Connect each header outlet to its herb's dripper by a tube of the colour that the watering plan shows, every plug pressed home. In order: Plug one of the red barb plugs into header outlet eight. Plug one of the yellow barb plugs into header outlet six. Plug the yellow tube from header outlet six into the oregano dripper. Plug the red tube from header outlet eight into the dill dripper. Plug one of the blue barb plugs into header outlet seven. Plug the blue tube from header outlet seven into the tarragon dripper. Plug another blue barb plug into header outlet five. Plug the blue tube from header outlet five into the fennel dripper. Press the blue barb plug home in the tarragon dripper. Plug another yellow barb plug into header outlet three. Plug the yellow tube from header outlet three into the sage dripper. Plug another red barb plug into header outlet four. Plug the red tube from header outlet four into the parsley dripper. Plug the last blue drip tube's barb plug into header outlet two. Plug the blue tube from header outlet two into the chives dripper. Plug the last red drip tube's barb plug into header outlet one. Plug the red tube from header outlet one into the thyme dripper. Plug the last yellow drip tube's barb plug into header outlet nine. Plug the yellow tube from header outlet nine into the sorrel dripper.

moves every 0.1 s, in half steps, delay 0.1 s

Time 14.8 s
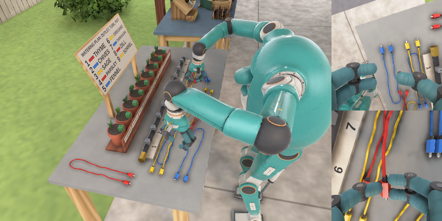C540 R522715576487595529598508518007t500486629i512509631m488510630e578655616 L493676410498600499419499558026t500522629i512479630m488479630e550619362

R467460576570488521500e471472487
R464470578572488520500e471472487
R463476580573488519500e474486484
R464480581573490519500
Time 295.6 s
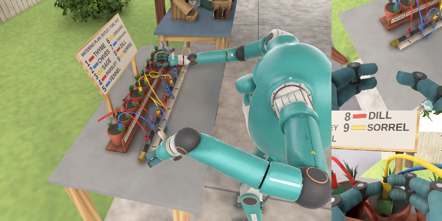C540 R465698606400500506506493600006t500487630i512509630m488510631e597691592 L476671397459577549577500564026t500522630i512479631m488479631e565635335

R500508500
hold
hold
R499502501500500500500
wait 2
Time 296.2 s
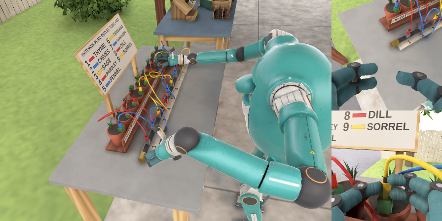C540 R465698606400501506506493600006t500487630i512509630m488510631e597692592 L475671397459577549577500564026t500522630i512479631m488479631e565635335

hold
R500500500
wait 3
Rt500519486i500485491m500483490
Rt500516489i500488493m500486492
Rt500506494i500498497m500496496
Rt500495500i500509500m500507500
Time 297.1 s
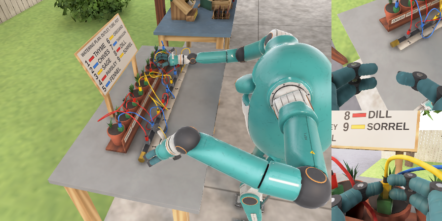C540 R465698606400501506506493600006t500487630i512509630m488510631e597692592 L475671397459577549577500564026t500522630i512479631m488479631e565635335

Rt500491501i500512500m500511500
Rt500490502i500513501m500512501
Rt500491501i500507501m500507501
Rt500494500m500502500
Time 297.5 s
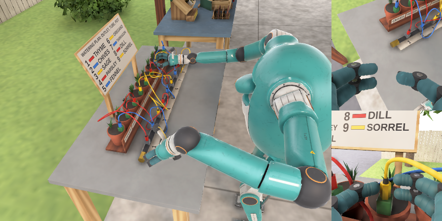C540 R465698606400501506506493600024t500479630i512520630m488521631e597692592 L475671397459577549577500564026t500522630i512479631m488479631e565635335

Rt500495500
hold
Rt500498500
R506502497499500496500
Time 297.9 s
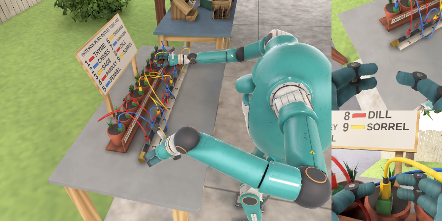C540 R465698606400501506506493600029t500475629i512521630m488522631e597692592 L475671397459577549577500564026t500522630i512479631m488479631e565635335

R517500498499500490500t500500501
R534496495499500479500
R548492495499500465500t500501501
R562486499501500452500t500502500i500499500
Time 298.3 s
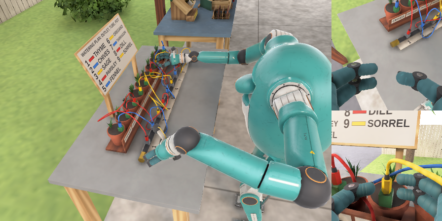C540 R470698605401513506505493600029t500475630i512521631m488521631e602698588 L475671397459577549577500564026t500522630i512479631m488479631e565635335

R572480497504498441500t500502500e530448549
R582478493511494437500
R592474489518486438500t500501500
R599468485523478440500i500501500
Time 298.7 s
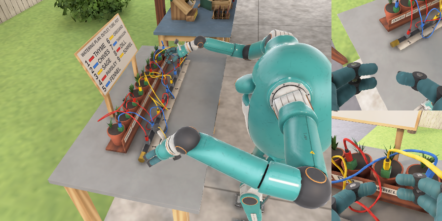C540 R487695604415553506498486599027t500477630i512520630m488521631e609684600 L475671397459577549577500564026t500522630i512479631m488479631e565635335

R604466484525470443500
R606466484524466444500
R606464484521462444500
R607464481518458444500
